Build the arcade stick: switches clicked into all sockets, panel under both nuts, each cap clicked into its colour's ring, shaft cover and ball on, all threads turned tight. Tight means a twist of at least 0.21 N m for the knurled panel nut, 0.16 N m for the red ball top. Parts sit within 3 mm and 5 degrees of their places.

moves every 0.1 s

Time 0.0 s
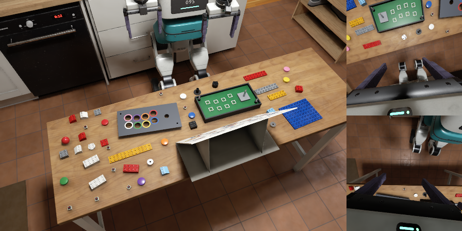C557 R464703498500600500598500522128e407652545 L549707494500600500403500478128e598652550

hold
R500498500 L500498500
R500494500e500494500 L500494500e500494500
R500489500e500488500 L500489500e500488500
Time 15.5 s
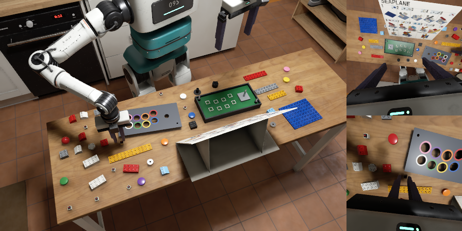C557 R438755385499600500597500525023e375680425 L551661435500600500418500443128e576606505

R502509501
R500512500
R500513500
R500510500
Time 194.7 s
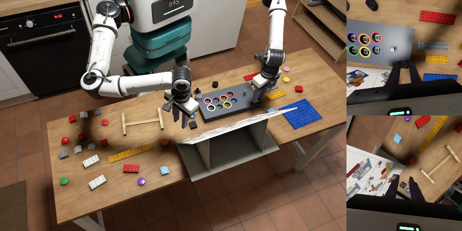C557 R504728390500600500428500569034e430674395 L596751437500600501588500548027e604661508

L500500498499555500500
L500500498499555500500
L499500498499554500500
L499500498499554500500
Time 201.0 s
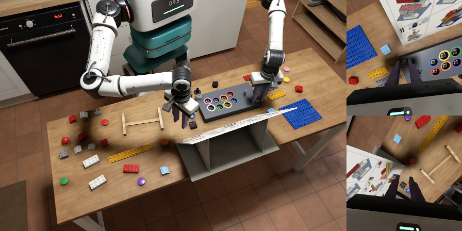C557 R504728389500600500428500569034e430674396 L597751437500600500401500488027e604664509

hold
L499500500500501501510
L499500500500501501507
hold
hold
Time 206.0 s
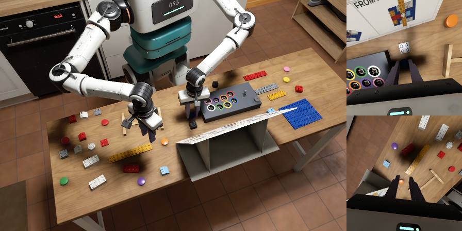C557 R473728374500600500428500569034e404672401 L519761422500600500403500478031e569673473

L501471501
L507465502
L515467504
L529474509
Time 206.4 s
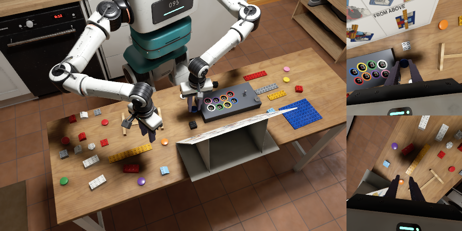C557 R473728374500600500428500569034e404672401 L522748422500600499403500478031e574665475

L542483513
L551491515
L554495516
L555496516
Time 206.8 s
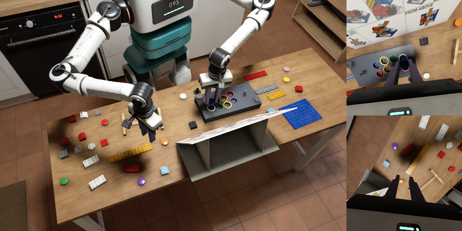C557 R473728374500600500428500569034e404672401 L543742429499600499403499478031e589661487

L554497516
L550499515
L544503513
L531509509
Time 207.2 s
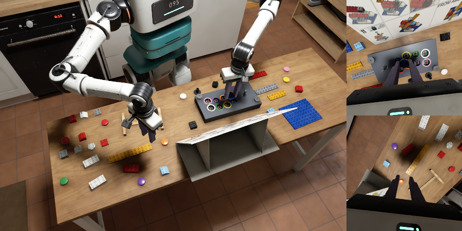C557 R473728374500600500428500570034e404672401 L565742435499600500403499478031e600661501

L518513506
L508509502
hold
hold
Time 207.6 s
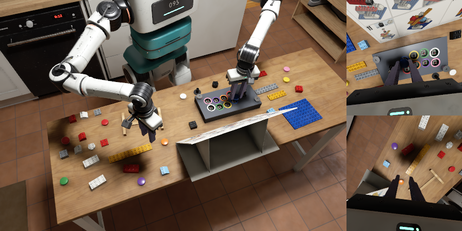C557 R473728374500600500428500570034e404672401 L570745437500600500403500478031e601662504

hold
L499504499
L498508499
L499510500
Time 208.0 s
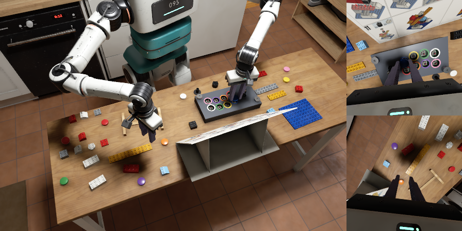C557 R473728374500600500428500570034e404672401 L570748437500600500403500478031e601663503

L500509500
L500508500
L500507500
L499506500
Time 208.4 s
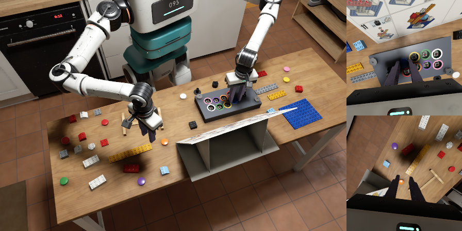C557 R473728374500600500428500569034e404672401 L570751437500600500403500478031e601665503

L499506500
L500508500
L500510500
hold
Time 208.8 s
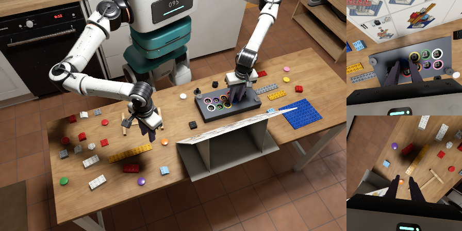C557 R473728374500600500428500569034e404672401 L570751437500600500403500477031e601665503

hold
L499506500
L499503500
L499500499
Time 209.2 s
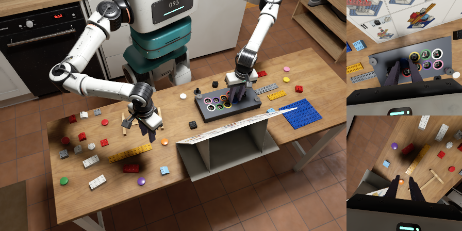C557 R473728374500600500428500569034e404672401 L570751437500600500403500477031e601665503

L499498499
hold
hold
L499498499500501500510
L499498499500501500506
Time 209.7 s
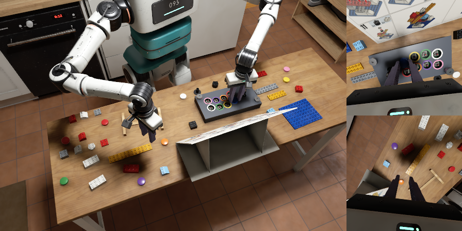C557 R473728374500600500428500570034e404672401 L570751437500600501402500478031e601665503

hold
hold
hold
hold
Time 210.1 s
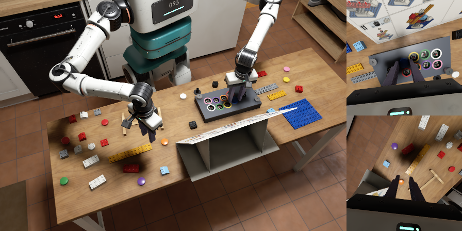C557 R473728374500600500428500570034e404672401 L569750436500600500402500478037e601665502

L501492501500499500500
L502476501500498500500
Re500500500 L506465503500495500506e505479508
L514462508500490500500
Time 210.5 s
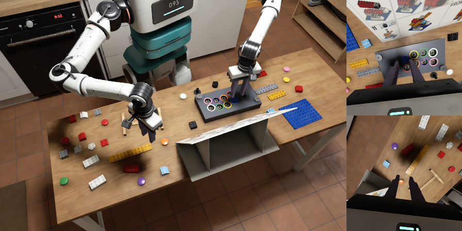C557 R473728374500600500428500570034e404672401 L571741437500600500403500474037e602660504

L525472514500484500500
L536488519500480500500
L544502524501478500500
L550509526501477500500
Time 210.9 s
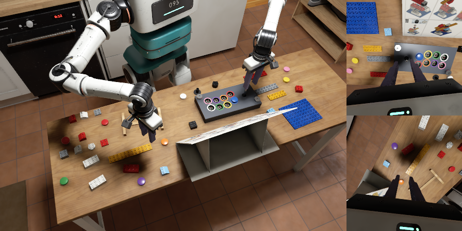C557 R473728374500600500428500569034e404672401 L588735447500600500417500444043e607656517

L553513528500477500500
L554514529500477500500
L554513529500477500500
L554513529500477500500e504503526
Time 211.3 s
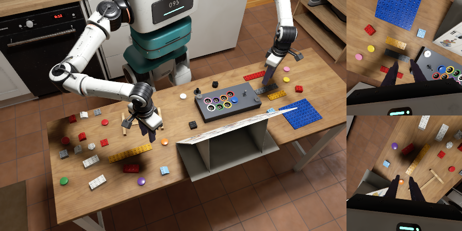C557 R473728374500600500428500570034e404672401 L612741460499600499442499419043e610660532

L554513528501478499500e502502522
L553513528501478499500e501503517
L551514527500478500500
L548515526500479499500
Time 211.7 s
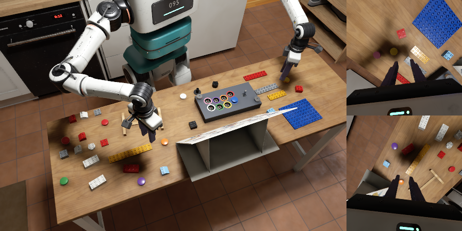C557 R473728374500600500428500570034e404672401 L636747472499600500473500404043e611661540

L538517521500483499500
L524518512500489499500
L511515505500494499500
L504507501
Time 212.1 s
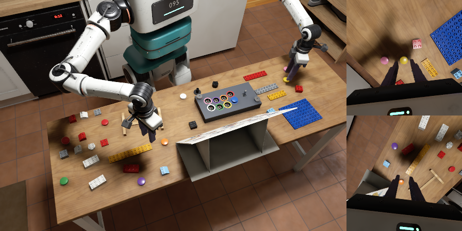C557 R473728374500600500428500570034e404672401 L645754477500600500488500401043e611665541

hold
hold
hold
hold
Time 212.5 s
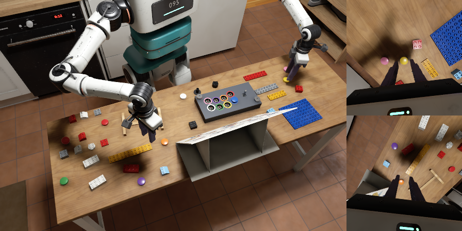C557 R473728374500600500428500570034e404672401 L645754477500600500488500401043e611665541

L500507500
L500514501
L500516501
L500514500
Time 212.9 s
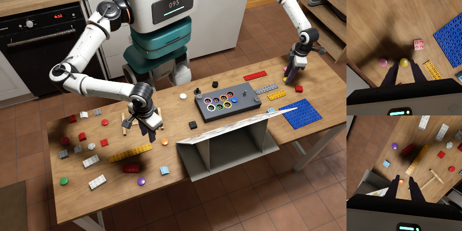C557 R473728374500600500428500569034e404672401 L645759477500600500488500401043e611667540

L500510499
L500507500
hold
hold
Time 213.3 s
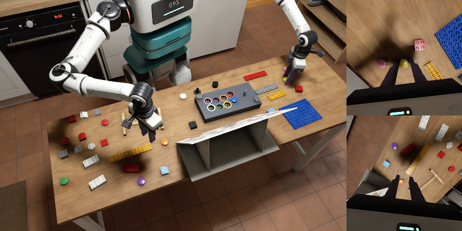C557 R473728374500600500428500569034e404672401 L645762477500600500488500401043e610668539

L500500500500500500460
L500500500500500500460
L500500500500500500460
hold
L500500500500500500466
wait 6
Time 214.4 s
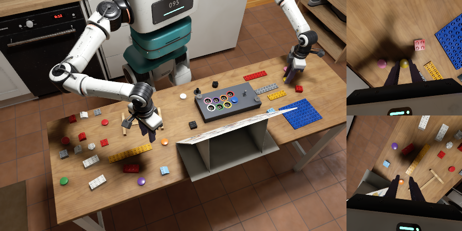C557 R473728374500600500428500570034e404672401 L645762477500600500488500401031e610668539

L500485500
L498470499
L488464494
L475467487
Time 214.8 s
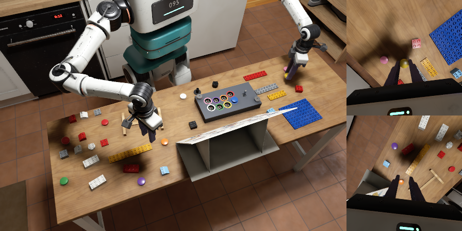C557 R473728374500600500428500570034e404672401 L643751476500600499487499401031e611664542

L464470480501499500500e501485498
L456473476
L451478474500499501500
L449483472500498501500
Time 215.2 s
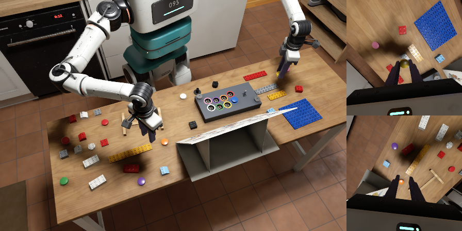C557 R473728374500600500428500570034e404672401 L624739466501600500489500401031e611659539

L448489471500498501500
L447493471e497495473
L447497471500499501500e495495468
L447499471500498501500e493497465
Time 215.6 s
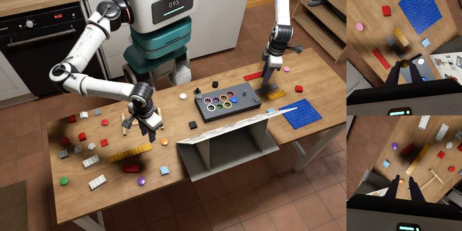C557 R473728374500600500428500569034e404672401 L601736453501600500491500400031e609657526

L447500471e491498465
L447500471499499501500
L447501471499498501500
L449502472
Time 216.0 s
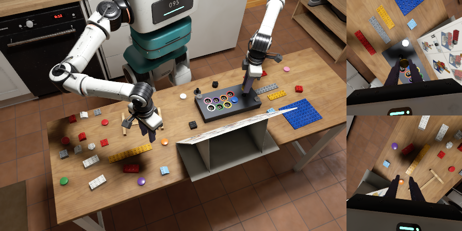C557 R473728374500600500428500569034e404672401 L577736440500600500494500400031e604656509

L456510476500499500500
L465518481500499500500
L478522488
L490521495
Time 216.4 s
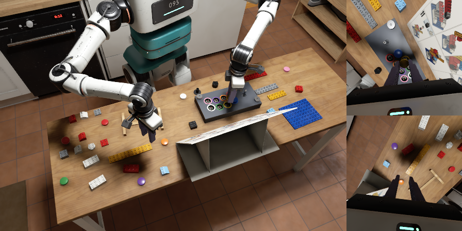C557 R473728374500600500428500569034e404672401 L562742431500600501496501400031e597660496

L497512499
hold
L501500500
hold
hold
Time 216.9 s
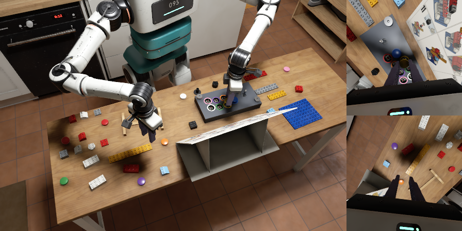C557 R473728374500600500428500569034e404672401 L561746431500600500495500400031e596662496

hold
L501504499
L502509499
L501511499
L500509500
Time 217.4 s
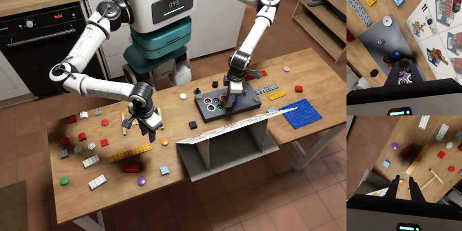C557 R473728374500600500428500570034e404672401 L561749431500600500496500400031e596664495

L500507500
L500507500
L500506500
L500506500
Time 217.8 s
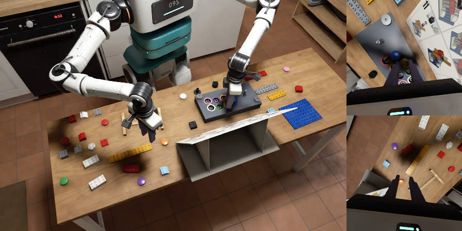C557 R473728374500600500428500570034e404672401 L561751431500600500496500400031e596665495

L501509500
L501510500
hold
hold
L501506500
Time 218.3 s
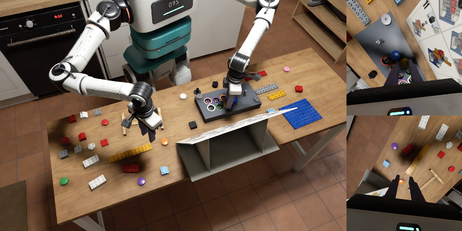C557 R473728374500600500428500569034e404672401 L561751431500600500495500400031e596665495

L501503500
L501500500
L501498500
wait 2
L501498499500499500510
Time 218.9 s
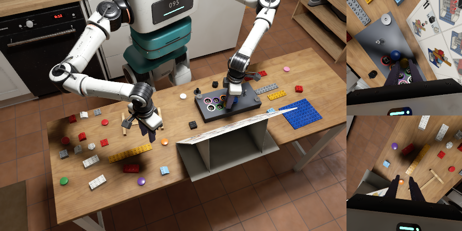C557 R473728374500600500428500570034e404672401 L561751431500600500495500400031e596665495

L501498499500499500506
R500500500
hold
hold
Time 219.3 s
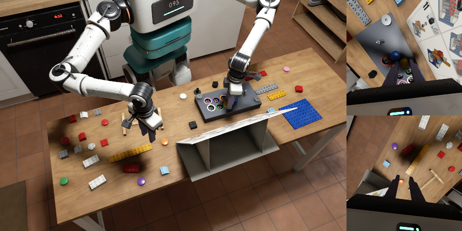C557 R473728374500600500428500569034e404672401 L562751431500600500496500400037e596665495

hold
L498495501
L496485502
L486481505500501500500
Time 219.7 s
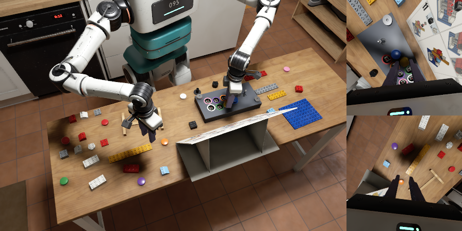C557 R473728374500600500428500569034e404672401 L561748431500600500496500400037e596663495

L470485511e497488495
L457492516500502500506
L451497518
L449500519501502500500
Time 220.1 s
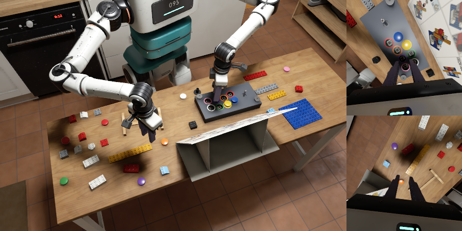C557 R473728374500600500428500570034e404672401 L544743437500600499494499400043e593660492

L448500519501502500500
L448501519500502500500
L449503520500502501500
L454508518500502501500
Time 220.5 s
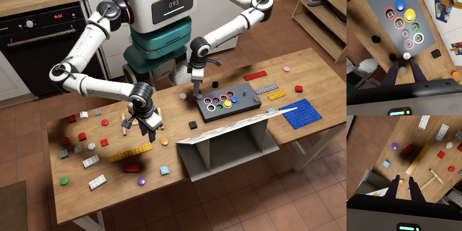C557 R473728374500600500428500570034e404672401 L521744446500600500491500400043e584661482

L463516514500502501500
L476521509500502500500
L488521504
L495515501500501501500
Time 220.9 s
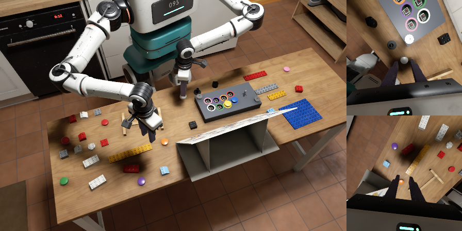C557 R473728374500600500428500569034e404672401 L509752450501600500488500401043e577666477

L499507501
hold
hold
hold
